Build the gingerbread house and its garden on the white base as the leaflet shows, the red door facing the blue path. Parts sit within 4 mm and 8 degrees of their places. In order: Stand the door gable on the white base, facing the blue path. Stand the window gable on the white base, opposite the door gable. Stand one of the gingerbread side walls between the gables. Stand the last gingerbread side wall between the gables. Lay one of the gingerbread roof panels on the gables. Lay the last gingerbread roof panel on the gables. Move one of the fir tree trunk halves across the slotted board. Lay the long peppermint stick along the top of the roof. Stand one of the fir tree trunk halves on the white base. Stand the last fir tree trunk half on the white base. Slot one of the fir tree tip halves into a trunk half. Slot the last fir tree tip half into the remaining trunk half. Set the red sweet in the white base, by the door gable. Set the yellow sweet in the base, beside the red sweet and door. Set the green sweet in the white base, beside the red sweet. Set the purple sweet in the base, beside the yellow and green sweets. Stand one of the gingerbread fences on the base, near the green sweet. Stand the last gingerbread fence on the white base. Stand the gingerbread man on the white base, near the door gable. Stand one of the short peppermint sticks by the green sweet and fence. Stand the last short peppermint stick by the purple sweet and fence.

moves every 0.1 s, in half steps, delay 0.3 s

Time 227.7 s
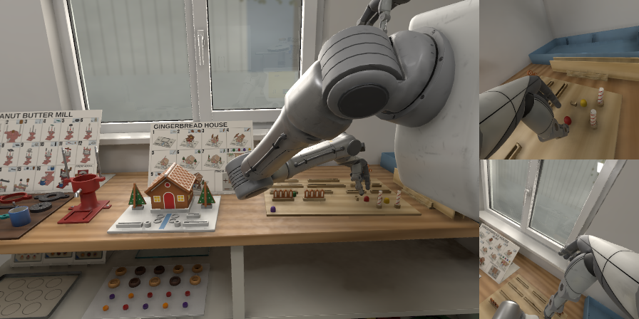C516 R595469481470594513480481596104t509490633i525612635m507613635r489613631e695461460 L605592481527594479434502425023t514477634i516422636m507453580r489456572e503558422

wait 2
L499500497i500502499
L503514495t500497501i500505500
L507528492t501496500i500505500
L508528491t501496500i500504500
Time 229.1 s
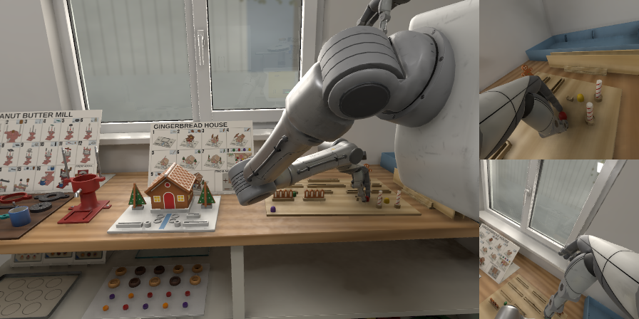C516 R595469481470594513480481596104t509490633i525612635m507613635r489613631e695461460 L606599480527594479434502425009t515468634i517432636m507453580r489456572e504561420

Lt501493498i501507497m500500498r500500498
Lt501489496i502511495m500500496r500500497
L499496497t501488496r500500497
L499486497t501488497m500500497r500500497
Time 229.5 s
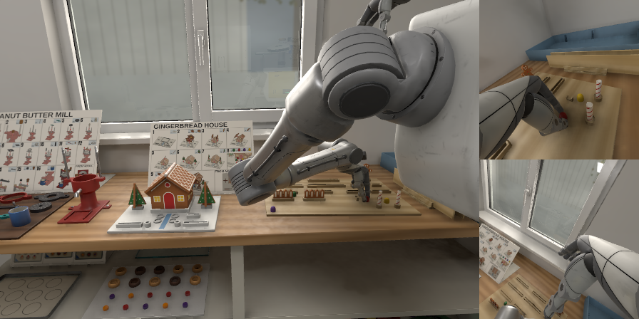C516 R595469481470594513480481596104t509490633i525612635m507613635r489613631e695461460 L606599480527594479434502425005t516467634i517437636m507453580r489456572e504561420

L498476499t501488497m500500497r500500497
L490464497500496500500t501488497m500500497r500500497
L476458493500490500500t501489497m500500497r500500497
L447458487501480498500t501489497m500500497r500499497
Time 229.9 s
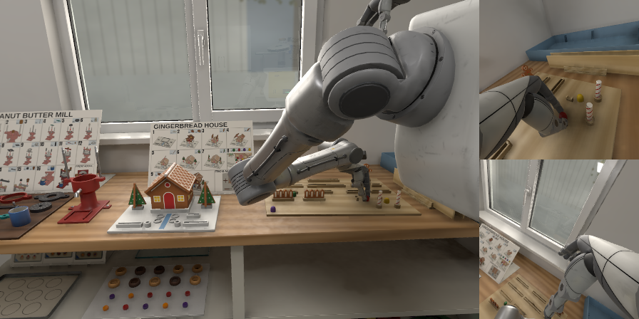C516 R595469481470594513480481596104t509490633i525612635m507613635r489613631e695461460 L606598479527594479434502425004t516466634i518438635m507453576r489456568e504560420

L420466483502472497500t501489497m500500497r500499497
L406476479500466496500t501489497m500500497r500499497
L404484478499464497500t501489497m500500497r500499497
L404490478501462498500t501489497m500499497
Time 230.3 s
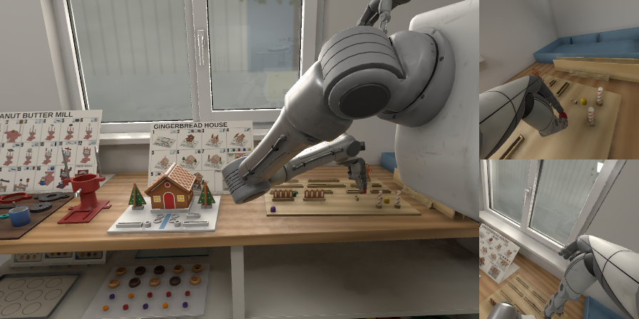C516 R595469482470594513480481596104t509490633i525612635m507613635r489613631e695461460 L601590479529594482440503420004t516466634i517438635m507453573r489456564e499559418

L406494479501462498500t501489497r500499499
L406496479499464497500t501489497e453506426
L406494479501464498500t501489497e457502428
L406494479501462498500t500489497
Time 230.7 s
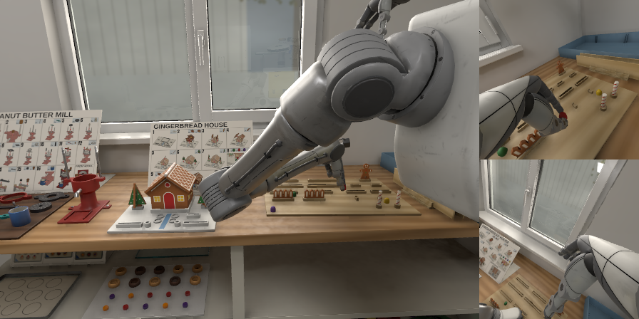C516 R595469481470594513480481596104t509490633i525612635m507613635r489613631e695461460 L578586474535593493467505406004t516465634i517438635m507452569r489454561e484564397

L405494476501462498500t500489497
L407494477500464500500t500489497
L406494479500464500500t500489497
L407494480501462498500t500489497
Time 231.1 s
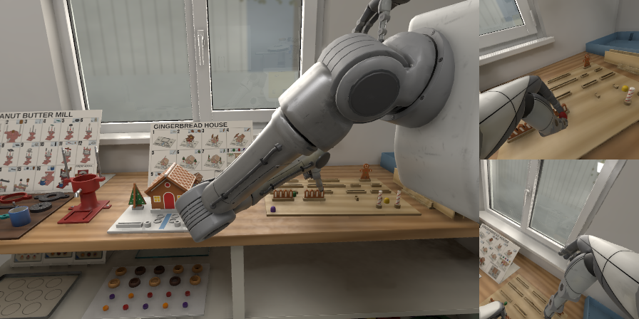C516 R595469481470594513480481596104t509490633i525612635m507613635r489613631e695461460 L560585471538592502491506401005t516466634i517438635m507452568r489454560e477565385

L407496480501462498500t500489497
L407494477501462498500t500489497
L407494477501462498500t500489497e486490441
L406494479501462498500t500489497
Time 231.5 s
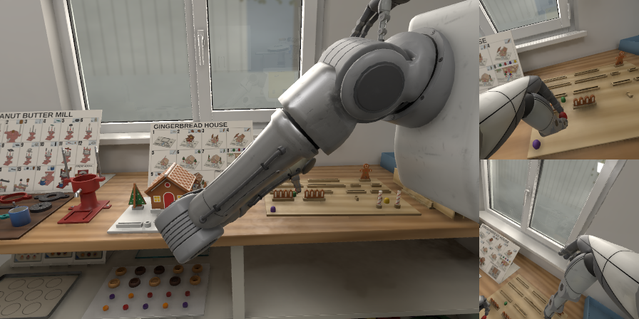C516 R595469481470594513480481596104t509490633i525612635m507613635r489613631e695461460 L540583467538592513518507402005t516466634i517438635m507452568r489454560e472565368

L407494480501462498500t500488497
L407494480500462500500t500488497
L408494478500462500500t500488497
L410494479501462498500t500489497
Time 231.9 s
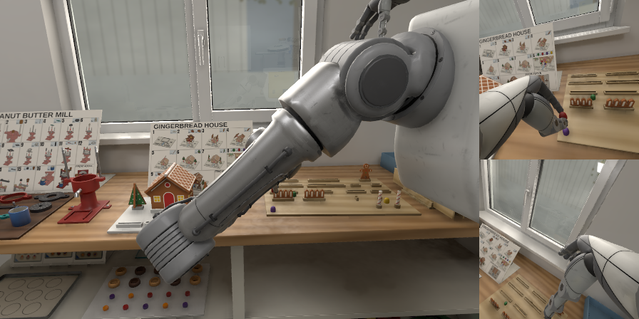C516 R595469481470594513480481596104t509490633i525612635m507613635r489613631e695461460 L520582463535591524544506411005t516466634i517438635m507452568r489454560e469563354

L408494478501462498500t500489497e502496466
L407494480501462498500t500489497e500494472
L407494480500462500500t500489497e502498478
L407494480500462500500t500489497e505502484
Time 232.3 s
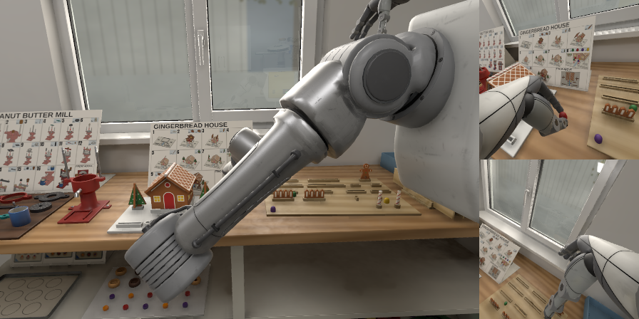C516 R595469481470594513480481596104t509490633i525612635m507613635r489613631e694461460 L500580459529590533567506426004t516465634i517437635m507452568r489454560e470562344

L409494481501462498500t500489497e504502489
L410494479501460498500t500489497e504502493
L408494478500460500500t500489497e503504499
L409492481500462500500t500489497e501504505
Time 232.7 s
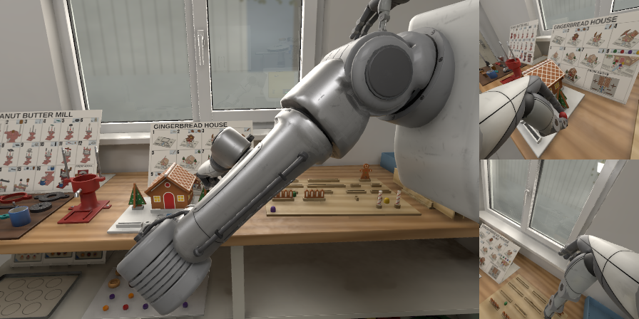C516 R595469481470594513480481596104t509490633i525612635m507613635r489613631e695461460 L479579455521589540585504447004t516465634i517437635m507452568r489454560e470561338

L408494483501462498500t500488497e501504510
L409502485501462498500t500488497i501510497e501506517
L410512491500462500500t500488496e504510525
L415532503500464500500t500489496e506516536
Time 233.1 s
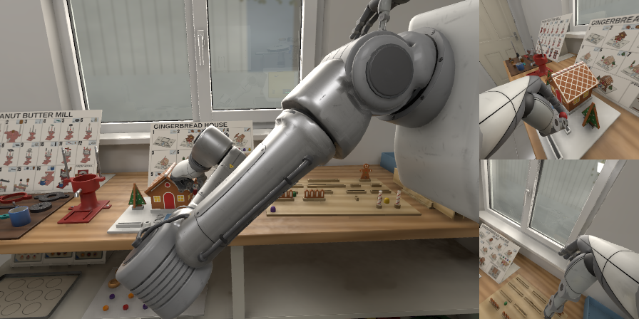C516 R595469481470594513480481596104t509490633i525612635m507613635r489613631e695461460 L459578451510589545596503472004t516465634i517437635m507452568r489454560e470561336

L424550515500468500500t500489496e511520544
L451560524500480500500t500490497i502512496e515524541
L475558527500490500500t500490497e516522535
L492546521t500489497e514518527
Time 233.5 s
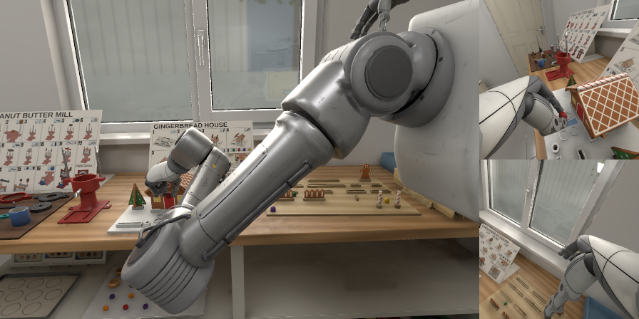C516 R595469481470594513480481596104t509490633i525612635m507613635r489613631e694461460 L439581450500588547600501499004t516465634i517437635m507452568r489454560e471563340

L499528513501498503500t500489497e510512518
L503516507t500489497e507508511
L502506504t500489497e504504509
Lt500489497e501500505
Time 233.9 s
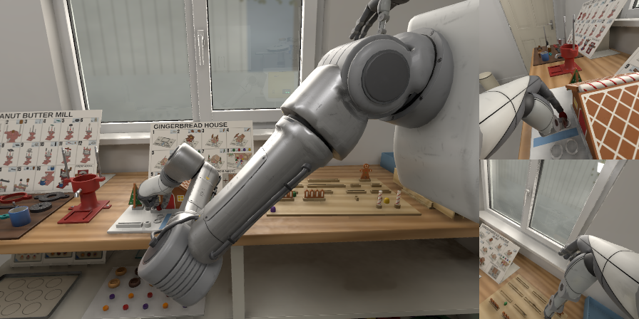C516 R594469482470594513480481596104t509490633i525612635m507613635r489613631e695461460 L431593455496588547600500508004t516465634i517437635m507452568r489454560e474567347

L501500498t500489497
Lt500489497
Lt500489497
Lt500489497
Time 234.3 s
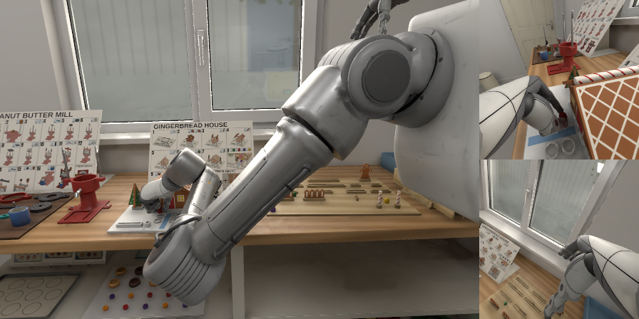C516 R595469481470594513480481596104t509490633i525612635m507613635r489613631e695461460 L431595456495588547600501509004t516465634i517437635m507452568r489454560e474568348

Lt500489497
L503496499t500489497
L505496499t500489497
Lt499489497
Lt499489497
Lt499489497
Lt499489497
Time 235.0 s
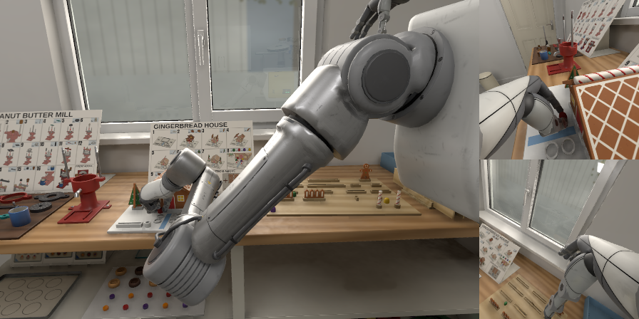C516 R595469481470594513480481596104t509490633i525612635m507613635r489613631e695461460 L432595456495588547600501509004t516465634i517437635m507452568r489454560e475568348

L501500498t499489497
L499506497t499489497
L500508496497500501500t499489497
L502508497t499489497
L504504498500500500500t499489497
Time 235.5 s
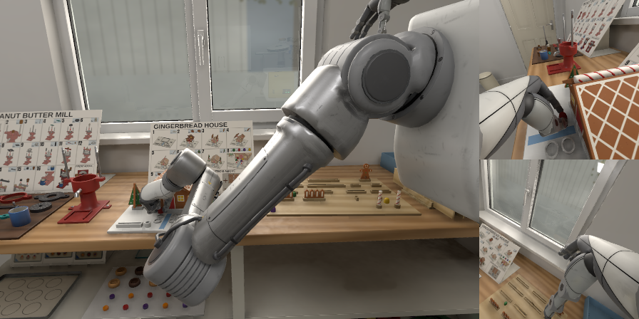C516 R595469481470594513480481596104t509490633i525612635m507613635r489613631e695461460 L432596456495588547600501509004t516465634i517437635m507452568r489454560e475568348

L503502495t499489497
L502498497496500500500t499489497
L502498501486500501500t499489497
L501498505480500502500t499489497
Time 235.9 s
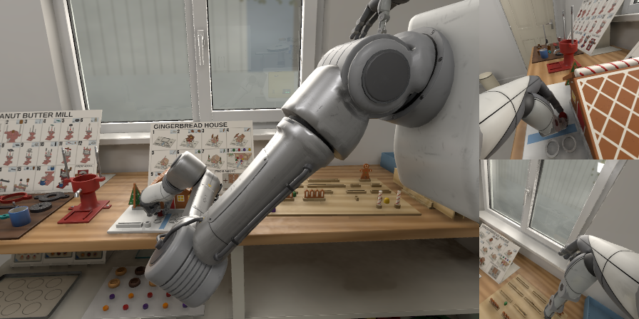C516 R595469481470594513480481596104t509490633i525612635m507613635r489613631e695461460 L431598456495589546600501509004t516465634i517437635m507452568r489454560e475568348

L501498505481500500500t499489497
L502496504487500499500t499489497
Lt499489497
Lt499489497
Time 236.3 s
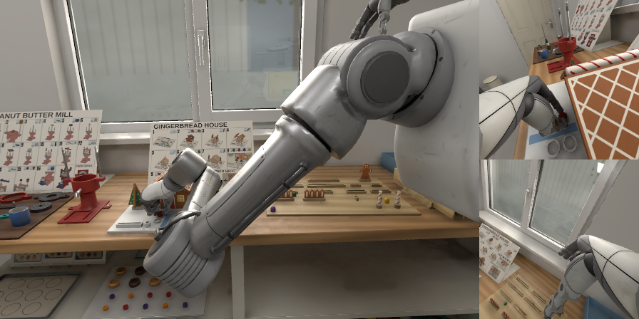C516 R595469481470594513480481596104t509490633i525612635m507613635r489613631e695461460 L431598456495593535600503509004t516465634i517437635m507452568r489454560e473567353

Lt499489497
Lt499489497
Lt499494498i501505498
L503500499t500501500i500501500
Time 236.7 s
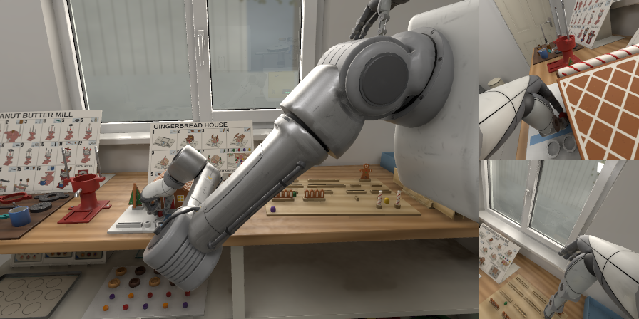C516 R595469481470594513480481596104t509490633i525612635m507613635r489613631e695461460 L431598456495594533600502509004t516465634i517437635m507452568r489454560e473566354

Li500499500
hold
Lt500501500i500499500
Lt500501500
Lt499505500i499495500m500500501
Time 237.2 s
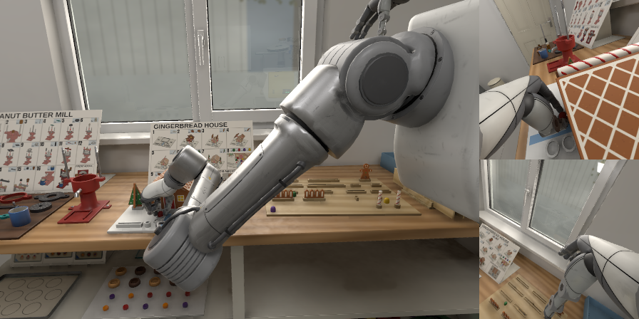C516 R595469481470594513480481596104t509490633i525612635m507613635r489613631e695461460 L431598456495594533600502508006t516467634i517436636m507452568r489454560e473566355

L502494497t499508500i499490500m500502504r500502505
L503486495t498509500i499488500m500501508r500503507
L503474490t499506500m500500505r500502508e490490497
L505458484t500502500m500500503r500501506e485486494
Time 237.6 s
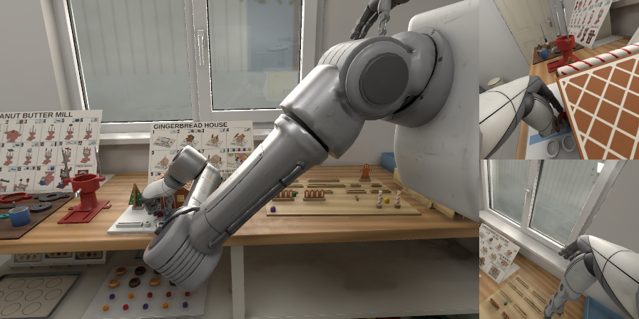C516 R595469481470594513480481596104t509490633i525612635m507613635r489613631e695461460 L432598456495594533600502508009t515468634i517434636m507452568r489454560e473566355

L506442478m500500502e483484490
L517426475500504500500r500500502e482480487
L531414474500512500500m500500502e480476483
L553418478500520500500m500500502e482478483
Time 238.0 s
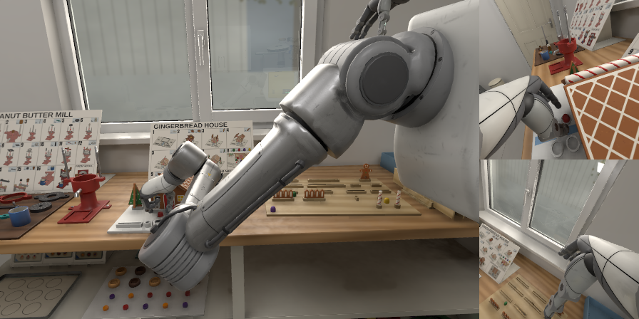C516 R595469481470594513480481596104t509490633i525612635m507613635r489613631e694461460 L432592454495594533600502509023t514477634i516423636m507453575r489457570e470564352

L575438487500530500500m500500502e487484483
L588460496498536499500m499500502e492490486
L592482506498538499500m499500502e498496492
L592494513498538499500m500500502e502500497
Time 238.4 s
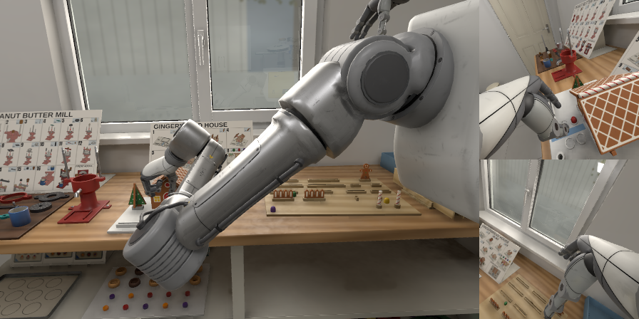C516 R595469481470594513480481596104t509490633i525612635m507613635r489613631e695461460 L438577450497594534600503501022t514476634i516422636m507453577r489457571e467560348

L591502515500538500500e503502499
L591506515501538498500e502504501
L592506513501538498500e502504504
L592506513499538497500e503504511
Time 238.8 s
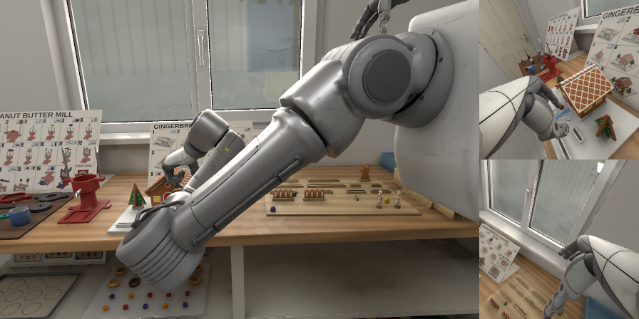C516 R595469481470594513480481596104t509490633i525612635m507613635r489613631e694461460 L457572451506594533597503474022t514476634i516422636m507454579r489457571e467559346

L591506515499538497500e502504515
L593506516501538498500e503506518
L593506516501538498500e503506523
L593506516501540498500
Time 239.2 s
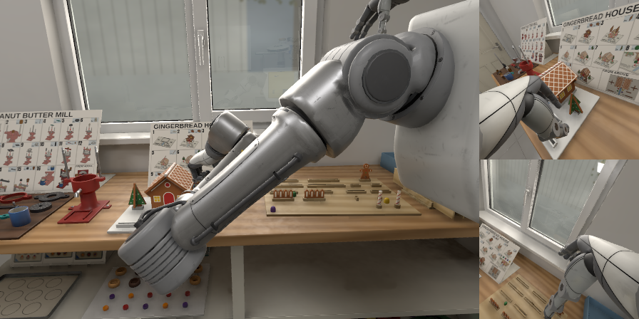C516 R595469481470594513480481596104t509490633i525612635m507613635r489613631e694461460 L477574454514594530586503449022t514476634i516422636m507453580r489457571e467560346

L593506516501540498500
L593506516499538497500
L593506516499538497500
L593506516501538498500
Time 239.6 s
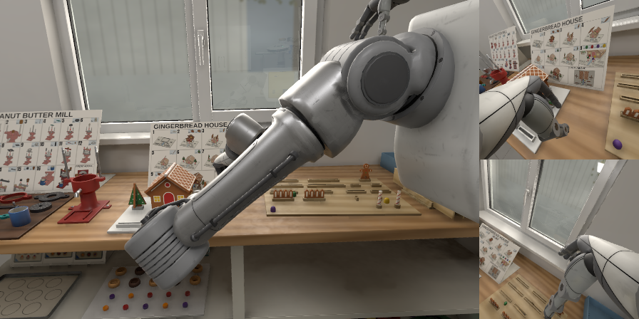C516 R595469481470594513480481596104t509490633i525612635m507613635r489613631e694461460 L496576457522594524569503427022t514476634i516422636m507453580r489457571e468561351

L593506516501538498500e507504546
L593506516501538498500
L593506516501538498500
L593506516499538497500
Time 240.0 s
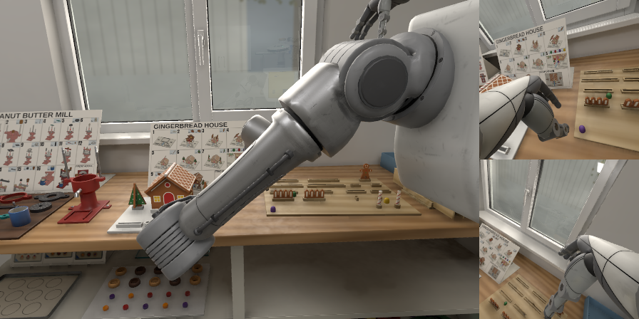C516 R595469481470594513480481596104t509490633i525612635m507613635r489613631e694461460 L516578461528594517546502411022t514476634i516422636m507453580r489457571e470563359

L593504516499538497500
L593506516501538498500
L593506516501538498500
L595504517501538498500
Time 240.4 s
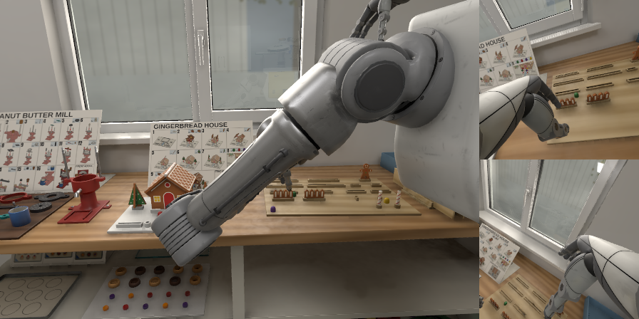C516 R595469481470594513480481596104t509490633i525612635m507613635r489613631e694461460 L535579464532594509520502402022t514476634i516422636m507453580r489457571e472564370

L595504517501538498500
L593506516500538500500
L593506516500538500500
L593506516501538498500
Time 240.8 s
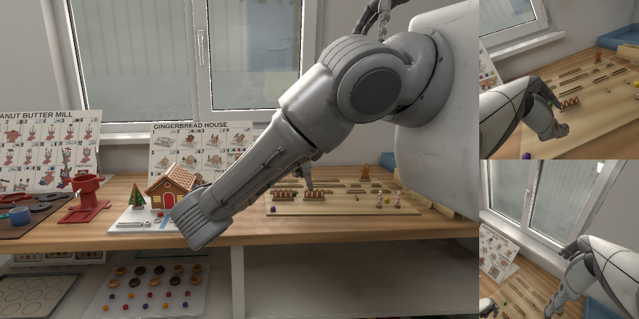C516 R595469481470594513480481596104t509490633i525612635m507613635r489613631e694461460 L555581468533594499493502400022t514476634i516422636m507453580r489457571e478565383

L593506516501538498500
L593506516501538498500
L593504516499538497500
L593504516499536497500
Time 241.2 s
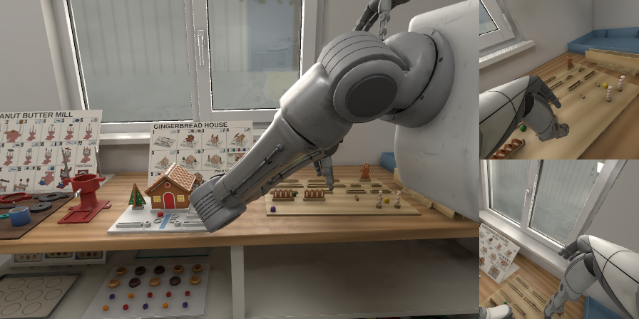C516 R595469481470594513480481596104t509490633i525612635m507613635r489613631e694461460 L577583471531594489462502408022t514476634i516422636m507453580r489457571e487564402

L596506515501536498500
L594508514501536498500
L594508514501536498500
L584514511501534498500
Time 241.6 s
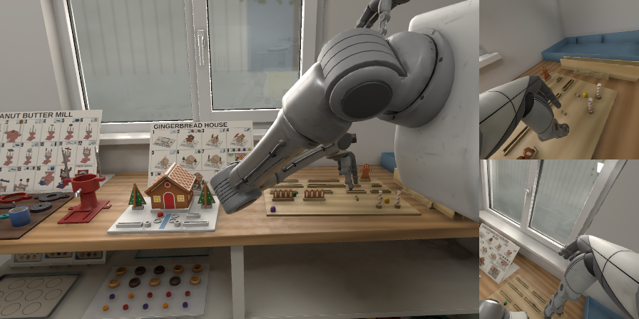C516 R595469481470594513480481596104t509490633i525612635m507613635r489613631e694461460 L594584474528594481441501419022t514476634i516422636m507453580r489457571e496561413

L573518506501528498500
L551522500503518499500
L526524495
L509518493
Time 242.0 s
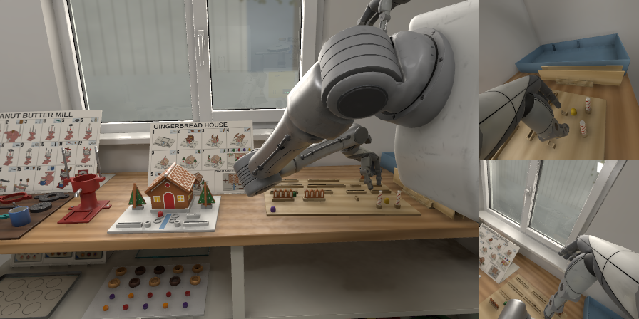C516 R595469482470594513480481596104t509490633i525612635m507613635r489613631e694461460 L615588477522594473420501440022t514476634i516422636m507453580r489457571e513556429

L501510494
L500504496
L499500497500500500500
hold
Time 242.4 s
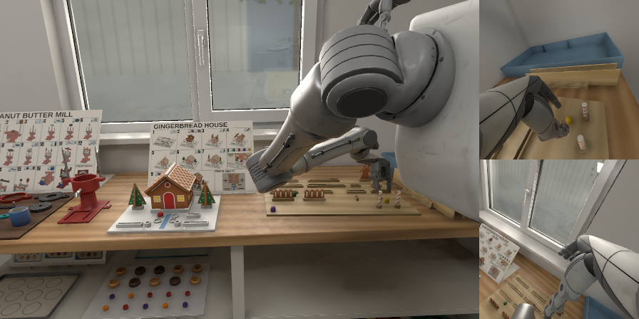C516 R595469481470594513480481596104t509490633i525612635m507613635r489613631e694461460 L620592477520594473417502445022t514476634i516422636m507453580r489457571e516557429

hold
hold
hold
hold
L497500498
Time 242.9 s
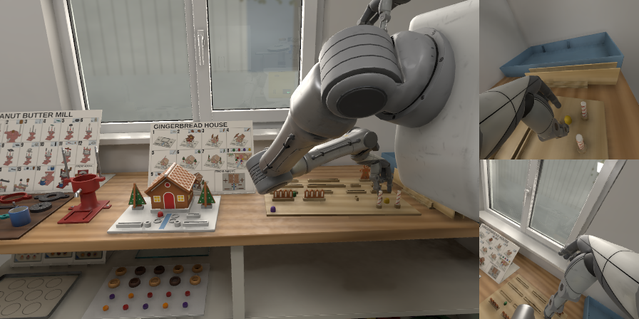C516 R595469481470594513480481596104t509490633i525612635m507613635r489613631e695461460 L620593477520594473417502445022t514476634i516422636m507453580r489457571e516557429

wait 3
L502512492t500497500i500505500
L505528487t501495500i500506500
L507530488i500506500
L505520491t500496500i500507500
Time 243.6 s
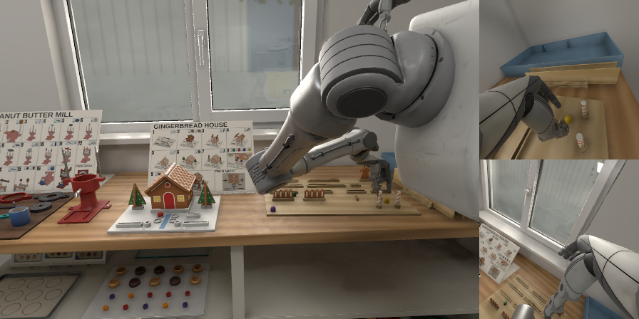C516 R595469481470594513480481596104t509490633i525612635m507613635r489613631e695461460 L620593477520594473417502445022t514476634i516422636m507453580r489457571e516557429

L501510494t500496500i500507500
Li501507499
Lt501496500i501507499
Lt501496500i501506500
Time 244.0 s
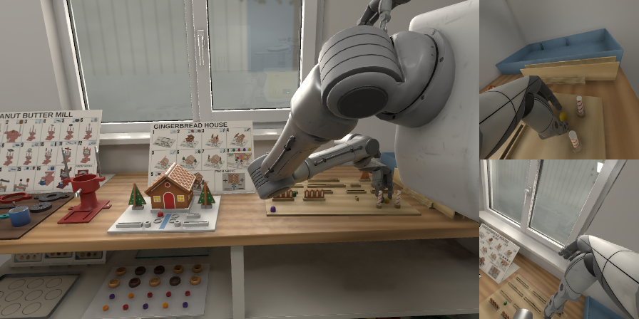C516 R595469481470594513480481596104t509490633i525612635m507613635r489613631e694461460 L622598475520594473417502445014t515471634i516429636m507453580r489457571e517560427

Lt500496500
Lt500499499i500501499
Lt500494498i500505497m500500499r500500499
Lt501490497i502509496m500500496r500500497
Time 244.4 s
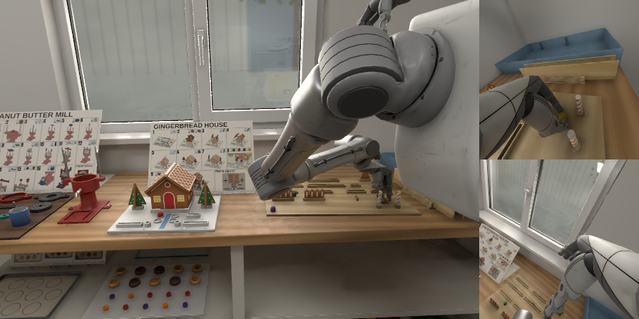C516 R595469481470594513480481596104t509490633i525612635m507613635r489613631e694461460 L622599475520594473417502445006t516468634i517437636m507453580r489457571e517560426

Lt501489497i502510497
L499496497t501489497m500500496r500500497
L499486497t501490497m500500497r500500497
L498472499t501490498m500500497r500500497
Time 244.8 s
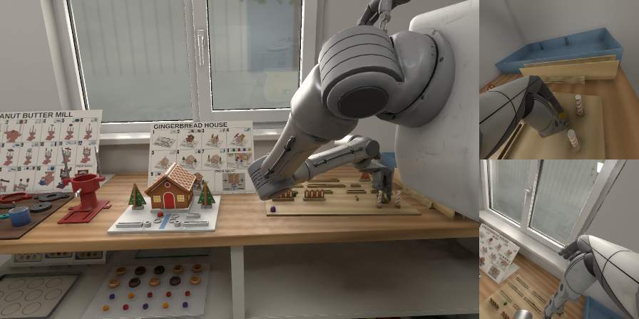C516 R595469481470594513480481596104t509490633i525612635m507613635r489613631e695461460 L622599475520594473417502445005t516467634i517438635m507453579r489457570e517560426

L497458498t501490498m500500497r500500497
L493444496498498499500t501490498m500500497r500499497
L476426493498492499500t501490497m500500497r500499497
L456416492501486498500
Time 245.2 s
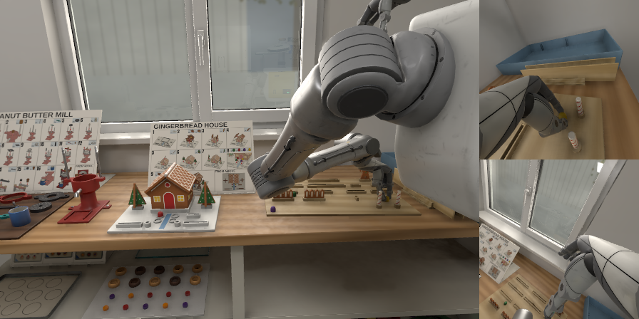C516 R595469481470594513480481596104t509490633i525612635m507613635r489613631e695461460 L621595475520594473417502445004t516466634i518438635m507453574r489457565e516559428

L428426488501478498500t501490497m500500497r500499498
L408444483499470497500
L395468482498464496500
L390486481498464496500t501490497m500499499r500498499
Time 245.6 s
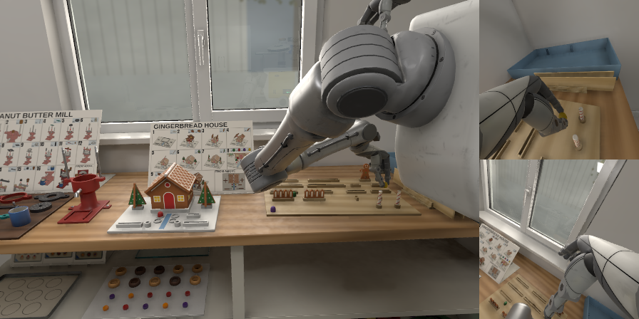C516 R595469482470594513480481596104t509490633i525612635m507613635r489613631e695461460 L617582474523594475420503440004t516466634i518438635m507453571r489456562e511556428

L388498480499464497500
L388504480499462497500
L390506481499462497500
L391506480498462499500
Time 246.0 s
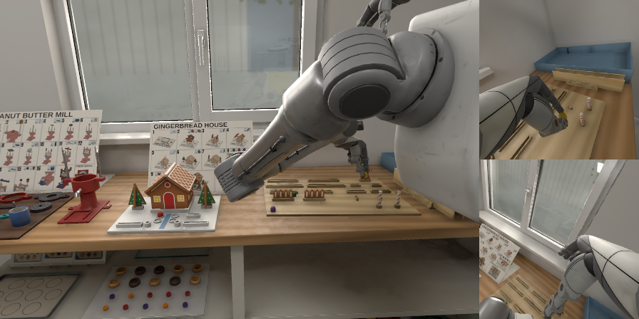C516 R595469481470594513480481596104t509490633i525612635m507613635r489613631e695461460 L596574471531593481438505422004t516466634i518438635m507453568r489454561e494558416

L391506480498462499500
L390506481499462497500
L390506481499462497500
L391506480499462497500
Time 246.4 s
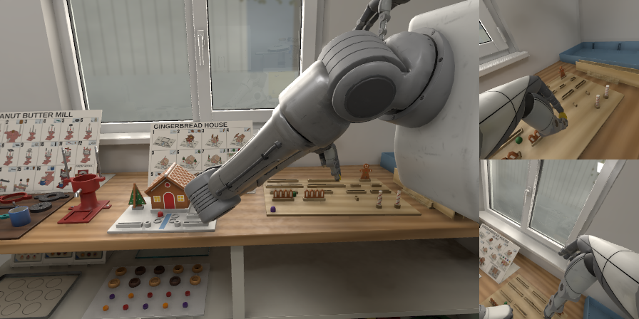C516 R595469481470594513480481596104t509490633i525612635m507613635r489613631e695461460 L573574468537592491462506408005t516466634i518438635m507452568r489453560e480561396

L391506480500462500500
L390506481500462500500
L393504481499462497500
L393506481499462497500
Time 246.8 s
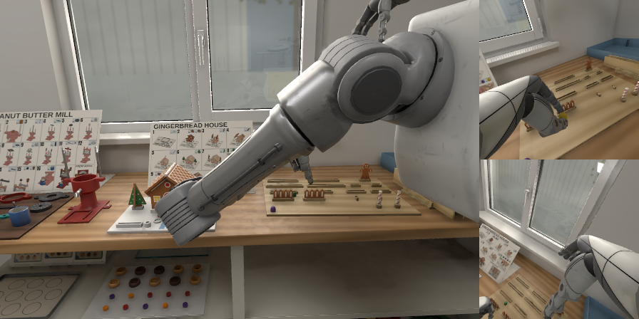C516 R595469481470594513480481596104t509490633i525612635m507613635r489613631e695461460 L549575464541591501489506401005t516466634i518438635m507452568r489453560e470560375

L391506480500462500500
L391506480500462500500
L393504481499460497500
L393504481499460497500
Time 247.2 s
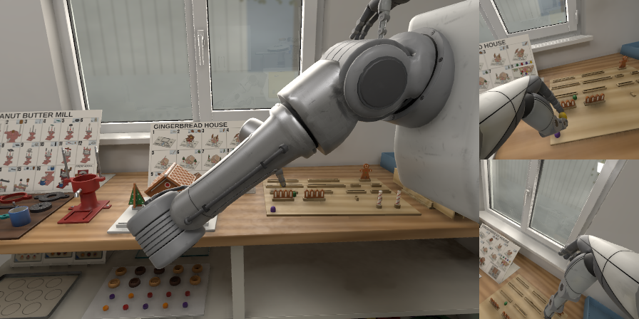C516 R595469481470594513480481596104t509490633i525612635m507613635r489613631e695461460 L523576460541590514521506402005t516466634i518438635m507452568r489453560e465557352

L393506481500462500500
L393506481500462500500
L393506481499460497500
L392506482499460497500e507500472
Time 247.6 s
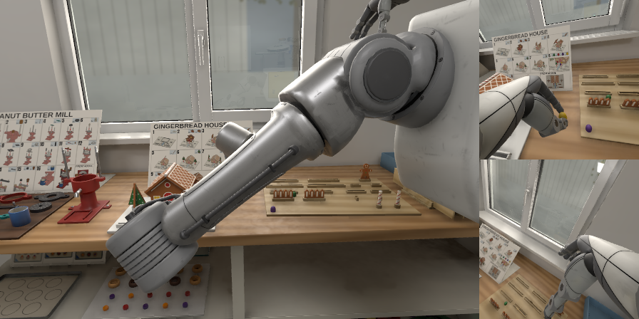C516 R595469481470594513480481596104t509490633i525612635m507613635r489613631e695461460 L503577457538589524544505410005t516466634i518438635m507452568r489453560e465556341

L395506482500460500500e506500478
L395504482500460500500e509506485
L394508483498462499500
L394516486498462499500
